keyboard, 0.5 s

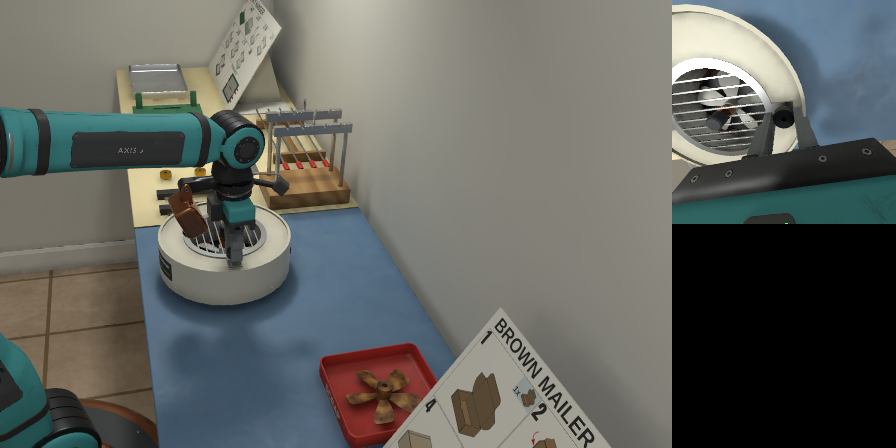R -132 721 1037, 0 100 0, 40 0 -92, 27. Camera 837, 4 53 85, 100 -8 0

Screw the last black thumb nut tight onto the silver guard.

> f5 s1 x10
